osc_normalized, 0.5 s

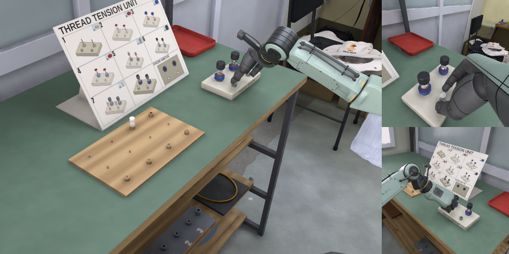R 610 -2 64, 46 17 -87, 34 -94 0, 13, tips 19 33 149, 21 79 150, 8 52 89, -13 49 80. Camera 4 1029 721, 48 -64 -59, -77 -63 6

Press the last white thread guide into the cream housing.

[0.119, 0.553, 0.143, 0.003, 0.000, 0.199, 0.77, 0.000, 0.000, 0.000, 0.000, 0.000, 0.000, 0.000, 0.000, 0.000, 0.000, 0.000, 0.000]
